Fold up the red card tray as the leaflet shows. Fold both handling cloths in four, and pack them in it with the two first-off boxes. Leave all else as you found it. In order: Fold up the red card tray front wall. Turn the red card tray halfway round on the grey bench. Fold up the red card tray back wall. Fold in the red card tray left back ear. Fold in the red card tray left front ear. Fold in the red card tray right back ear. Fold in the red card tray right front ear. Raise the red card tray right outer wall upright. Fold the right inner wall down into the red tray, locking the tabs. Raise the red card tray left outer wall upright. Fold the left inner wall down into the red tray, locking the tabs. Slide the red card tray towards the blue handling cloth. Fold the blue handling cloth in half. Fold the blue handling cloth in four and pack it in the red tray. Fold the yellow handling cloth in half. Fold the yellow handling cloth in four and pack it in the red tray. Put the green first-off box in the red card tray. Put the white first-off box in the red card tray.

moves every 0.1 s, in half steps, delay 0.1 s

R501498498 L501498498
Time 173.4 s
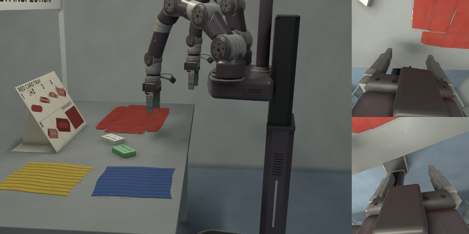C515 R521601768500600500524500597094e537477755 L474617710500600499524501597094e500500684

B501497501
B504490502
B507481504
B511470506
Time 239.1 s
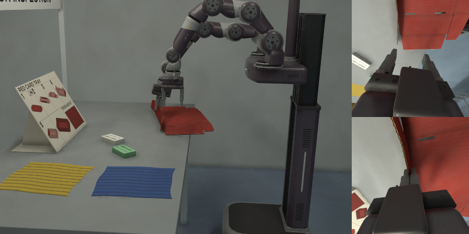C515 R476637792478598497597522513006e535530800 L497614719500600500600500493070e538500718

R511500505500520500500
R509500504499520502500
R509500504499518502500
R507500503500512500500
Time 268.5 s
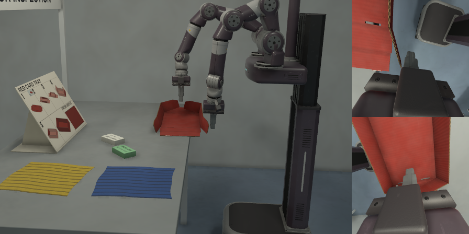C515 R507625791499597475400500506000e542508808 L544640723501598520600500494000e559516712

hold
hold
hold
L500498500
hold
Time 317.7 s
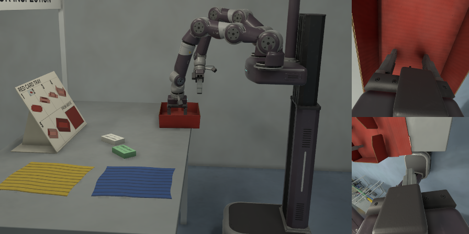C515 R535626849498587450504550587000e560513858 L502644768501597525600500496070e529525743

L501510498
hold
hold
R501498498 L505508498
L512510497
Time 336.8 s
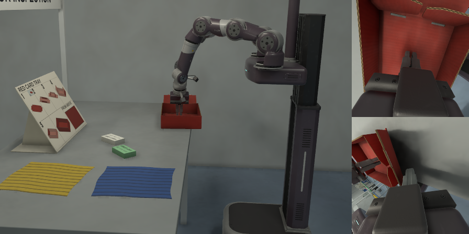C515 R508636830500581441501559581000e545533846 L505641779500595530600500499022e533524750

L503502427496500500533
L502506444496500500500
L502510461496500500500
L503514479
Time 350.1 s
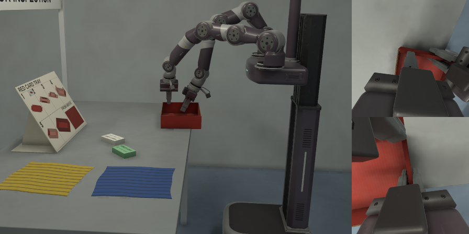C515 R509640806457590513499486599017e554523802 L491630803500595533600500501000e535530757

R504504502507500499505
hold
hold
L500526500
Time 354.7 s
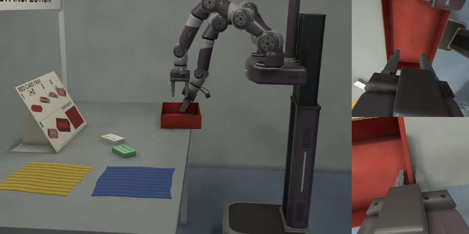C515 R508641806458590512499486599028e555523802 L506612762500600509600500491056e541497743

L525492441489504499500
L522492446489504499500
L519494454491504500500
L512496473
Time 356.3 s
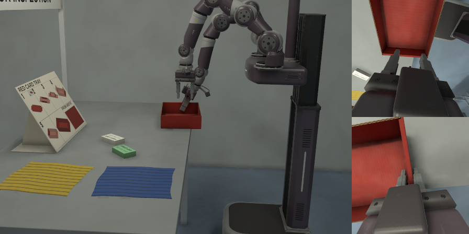C515 R508639805457590505499494600020e557522804 L511611748500600501599500488056e543492737

R503488497489500499500
hold
R500498500
hold
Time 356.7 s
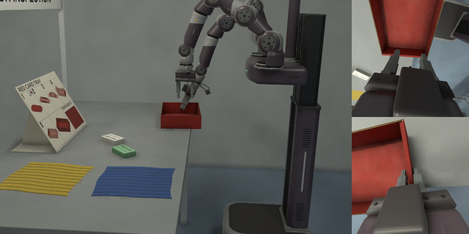C515 R508637805458591499499501600020e564522807 L512611748500600501599500488056e543492737

R500498500500500500497
R503498499
hold
R503498499500500500497
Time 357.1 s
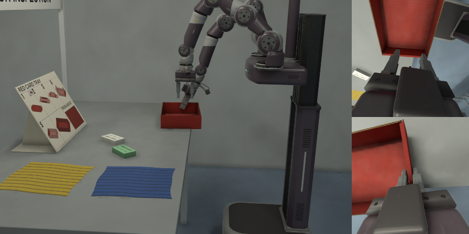C515 R508637805458591499499501600017e564522807 L512611748500600501599500488056e543492737

hold
R500498500500500500497
hold
hold
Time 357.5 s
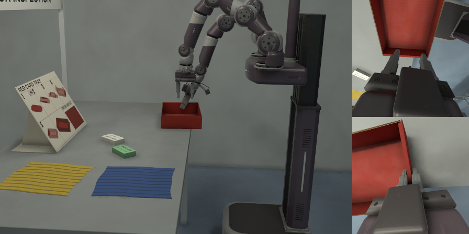C515 R508637805458591499499501600014e564522807 L512611748500600501599500488056e543492737

R503498499
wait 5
R504496500
R507496499
hold
hold
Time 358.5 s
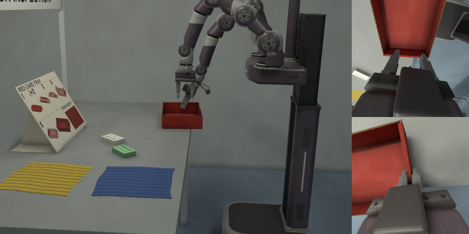C515 R509637805458591499499501600013e564522807 L512611748500600501599500488056e543492737

hold
B500501500
B502507500
L503498499 B504517500
B507528500
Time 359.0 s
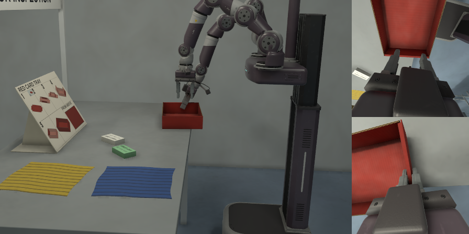C515 R508637804458591499499501600013e564522806 L511610747500600500599500488056e543492736

B509539500
B511548500
B513555500
B515560500
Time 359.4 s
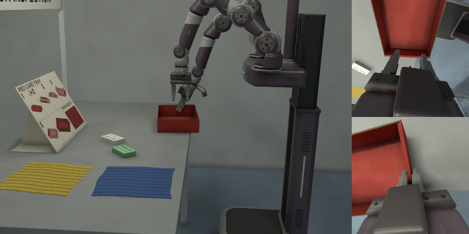C515 R502637786458591499499501600014e558522791 L505611729500600500599500488056e537492721

B516564500
B516566500
B515565500
B515561500
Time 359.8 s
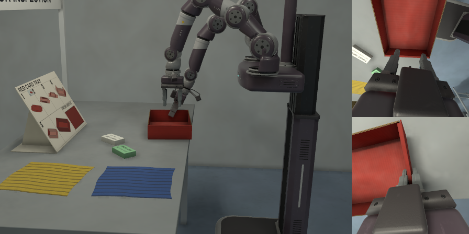C515 R492637760458591499499501600014e548522765 L495611703500600501599500488056e528492695

B514556500
B512548500
B509540500
B507529500
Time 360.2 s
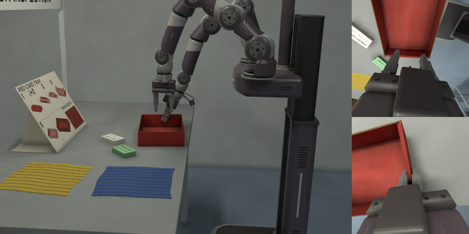C515 R483637737458591499499500600014e540522742 L486611680500600501599500488056e519492672

B504519500
hold
hold
hold
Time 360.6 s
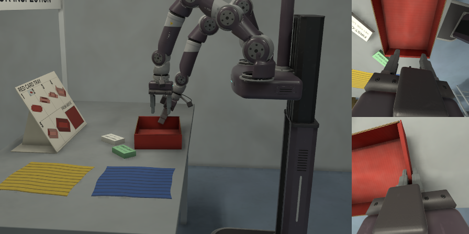C515 R481637731458591499499500600013e537522733 L484611673500600501599500488056e516492663

hold
hold
hold
hold
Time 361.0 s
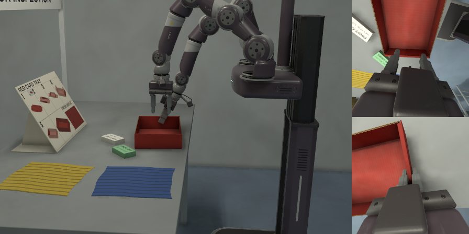C515 R481637731458591499499501600013e537522734 L484611674500600501599500488056e516492663

hold
hold
R502498501500500500540
R503498499500500500540
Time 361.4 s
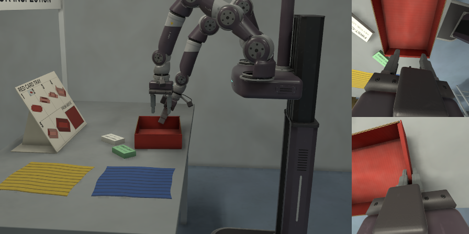C515 R482637731458591499499501600014e537522734 L484610674500600501599500488056e516492663

R501498498500500500528
hold
Re491498500
Re474490499 Le497500503
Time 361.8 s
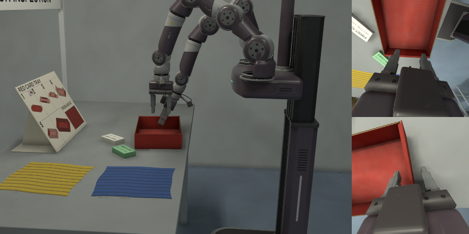C515 R481637731458591499499501600056e537522734 L484611674500600501599500488056e516492663

hold
Re459486499 Le502502501
Re448482498 Le502502501
Re452486498 Le502502501
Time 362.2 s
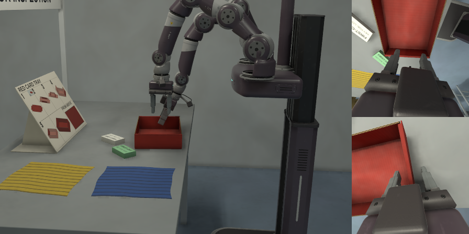C515 R481637731458591499499501600056e531519733 L484610674500600500599500488056e516492663

Re461490498 Le502502501
hold
hold
hold
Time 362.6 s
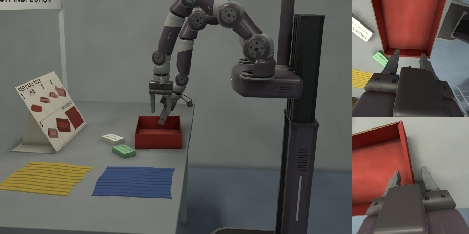C515 R481637731458591499499501600056e523517733 L484611674500600501599500488056e516492663

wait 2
R502492501501500498500
R504478500500500491500
R507462499499500482500
R507454499501500478500
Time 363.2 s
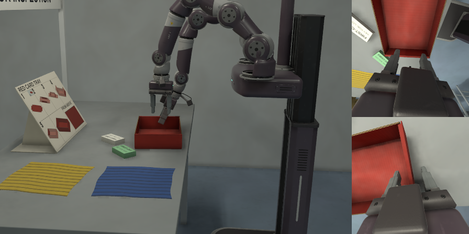C515 R482635731461592499499501600056e523515733 L484611674500600501599500488056e516492663

R509452500502498477500
R512454499502494477500
R514462504503488479500
R516472509506482483500
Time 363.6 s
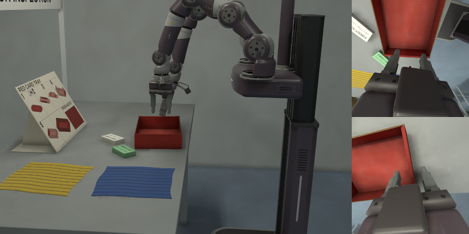C515 R483625731476597499497501600056e523504733 L484611674500600501599500488056e516492663

R517478512505476485500
R517480512504470486500
R517480510504470486500
R517480510504468486500
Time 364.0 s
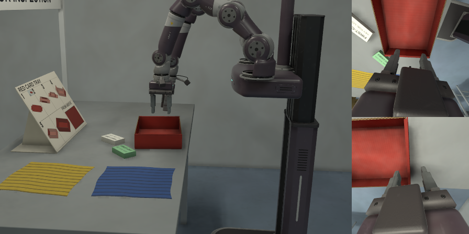C515 R487620733487599499480498598056e524500735 L484611674500600501599500488056e516492663

R516482509504468486500
R510486502504466491500
R506488496502466496500
R503490493501466498500
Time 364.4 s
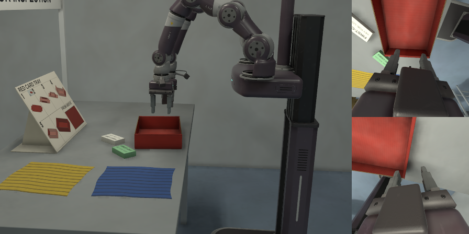C515 R489617735496600500456498590056e525498735 L484611674500600501599500488056e516492663

R502490490501464498500
R502490490501464498500
R502492490500464500500
R502492490500464500500
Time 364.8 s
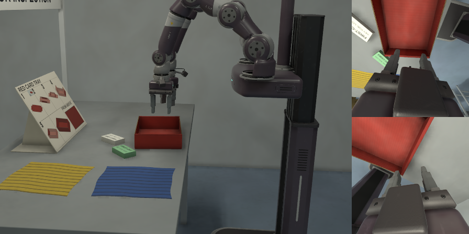C515 R490615733498600500434499575056e525497734 L484611674500600501599500488056e516492663

R502492490501466498500
R501490492501466498500
R501492492500466500500
R501492492500468500500
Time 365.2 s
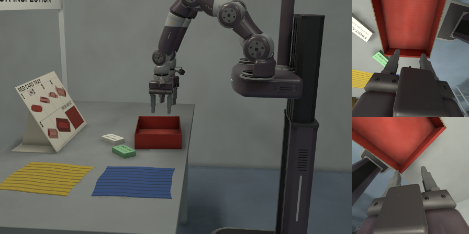C515 R490613731498600500417499556056e526496733 L484611674500600501599500488056e516492663

R501492492501470498500
R501492492501470498500
R503492493500472500500
R503492493500474500500
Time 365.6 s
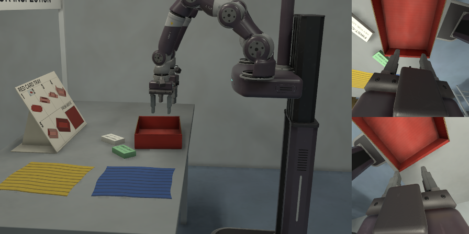C515 R490612730499600500406500535056e526495732 L484611674500600501599500488056e516492663

R503494493500476500500
R501494494500478500500
R502494496501482498500
R501496498500490500500
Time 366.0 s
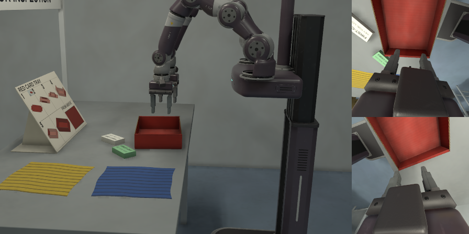C515 R490611728499600500401500517056e527494731 L484611674500600501599500488056e516492663

hold
R503498499500500500500
hold
hold
B500501500
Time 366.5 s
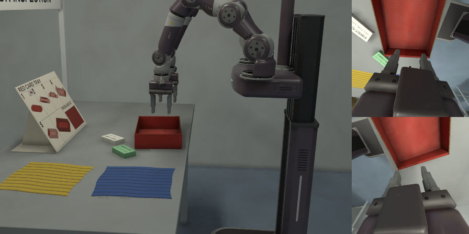C515 R490610728500600500401500512056e527494731 L484611674500600501599500488056e516492663

B500506500
B501514501
R502498496 B502523502
B502531503
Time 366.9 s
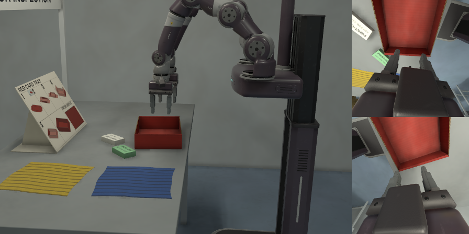C515 R489611725500600499401500512056e527494729 L484610671500600500599500488056e516492661

B503540503
B503547503
B504553504
B504559505
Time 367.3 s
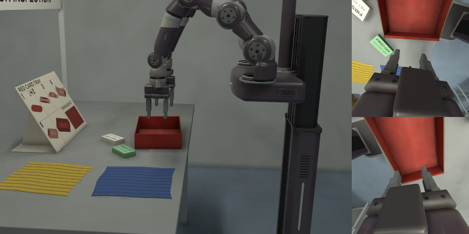C515 R485611706500600500401500511056e523494712 L480611652500600500599500489056e513492644

B504563505
B504566505
B505570505
B505571505
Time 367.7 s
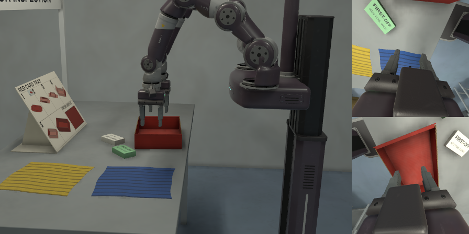C515 R480611677500600500400500510056e518494685 L476611623500600500600500490056e509492617

B505572505
B504569506
B504568506
B504565505
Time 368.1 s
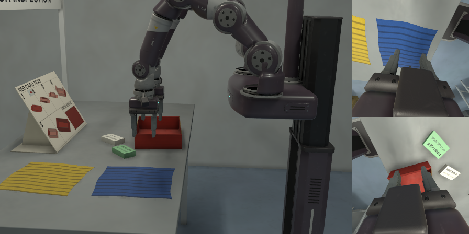C515 R474611645500600500400500508056e512494654 L471611591500600501600500492056e504492585

B504560504
B504555504
B504548504
B503543503
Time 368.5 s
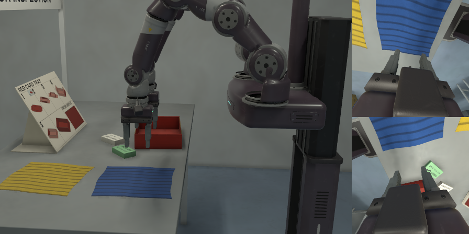C515 R471610618500600500400500507056e508494627 L468611564500600501600500493056e501492558

B502534502
B502526502
B501517502
B501508501
